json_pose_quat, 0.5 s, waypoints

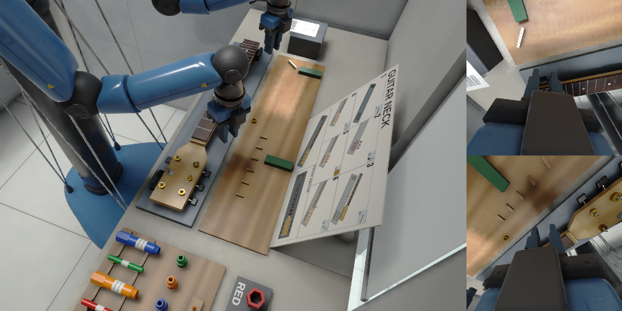R 463 -34 84, 0 0 -100, -55 -84 1, 23. L 475 345 89, 0 0 -100, -45 -89 0, 23. Base. Camera 631 -537 742, -16 55 -82, 94 33 3
{"right": {"position": [0.463, -0.034, 0.084], "rotation": [0.002, 0.958, -0.287, -0.001], "gripper": 0.023}, "left": {"position": [0.475, 0.345, 0.089], "rotation": [0.001, -0.973, 0.230, 0.000], "gripper": 0.023}, "base": [0.000, 0.000, 0.000]}

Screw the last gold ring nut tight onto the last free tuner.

{"right": {"position": [0.494, 0.076, 0.079], "rotation": [-0.001, 0.986, 0.167, -0.001]}, "left": {"rotation": [0.000, -0.973, 0.232, 0.000]}}
